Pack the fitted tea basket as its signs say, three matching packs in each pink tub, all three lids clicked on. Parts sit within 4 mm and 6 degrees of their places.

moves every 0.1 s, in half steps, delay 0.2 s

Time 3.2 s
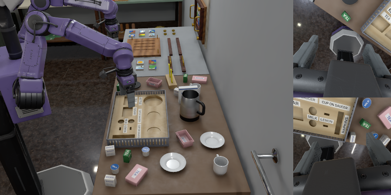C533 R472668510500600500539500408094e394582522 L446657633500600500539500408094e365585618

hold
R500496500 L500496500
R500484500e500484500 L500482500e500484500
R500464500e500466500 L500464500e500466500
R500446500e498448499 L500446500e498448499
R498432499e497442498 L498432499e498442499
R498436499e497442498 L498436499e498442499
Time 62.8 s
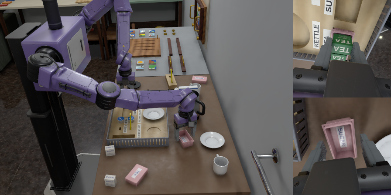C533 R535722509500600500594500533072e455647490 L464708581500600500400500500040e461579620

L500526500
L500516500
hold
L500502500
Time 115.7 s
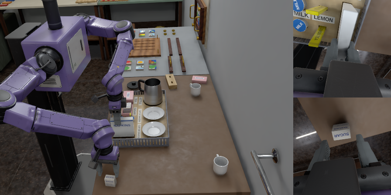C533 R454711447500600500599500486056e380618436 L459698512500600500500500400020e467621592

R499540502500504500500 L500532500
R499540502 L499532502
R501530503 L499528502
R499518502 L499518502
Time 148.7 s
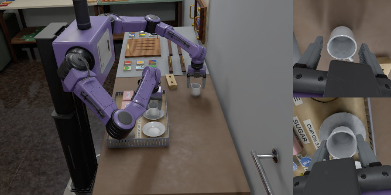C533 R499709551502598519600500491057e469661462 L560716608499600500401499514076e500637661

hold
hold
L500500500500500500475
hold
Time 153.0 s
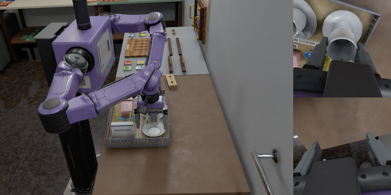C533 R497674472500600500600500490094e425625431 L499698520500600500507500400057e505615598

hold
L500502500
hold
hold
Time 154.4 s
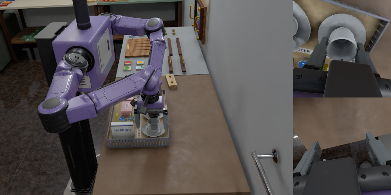C533 R497674472500600500600500490094e425624431 L499710519500600501508501400057e504621596

L499500502500500500511
hold
hold
L500500500
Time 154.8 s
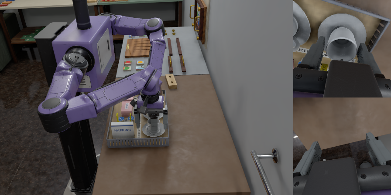C533 R497674472500600500600500490094e425624431 L499710519500600500508500400069e504621596

L500494500
L500486500
L500468500
L501446503e503472514
L502428515
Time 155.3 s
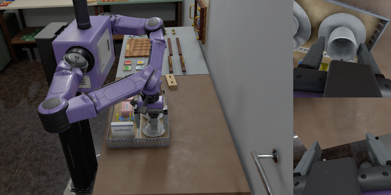C533 R497674472500600500600500490094e425624431 L499709520500600500508500400068e504620596

L504422535
L506428552500500500526
L508444561e514456567
L506460555e512472558
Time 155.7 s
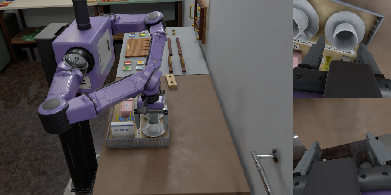C533 R497674472500600500600500490094e425625431 L499698522500600500508500400068e505614600

L505476543
L503486525
hold
hold
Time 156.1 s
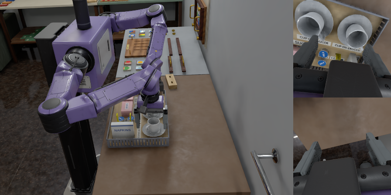C533 R497674473500600500600500490094e425625431 L500691531500600500508500400094e507608609

hold
hold
hold
L499500502
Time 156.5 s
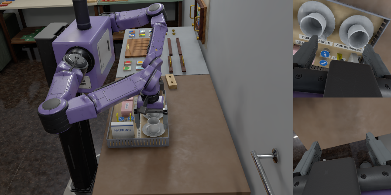C533 R497674472500600500600500490094e425625431 L500690532500600500508500400094e507608611

hold
hold
hold
hold
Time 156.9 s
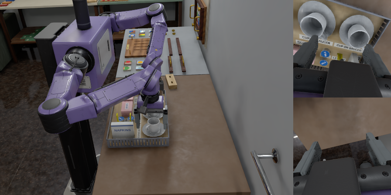C533 R497674472500600500600500490094e425625431 L500691532500600500508500400094e507608611

hold
hold
hold
hold
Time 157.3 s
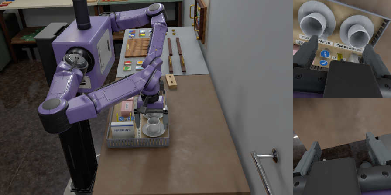C533 R497674472500600500600500490094e425625431 L500691532500600500508500400094e507608611

done
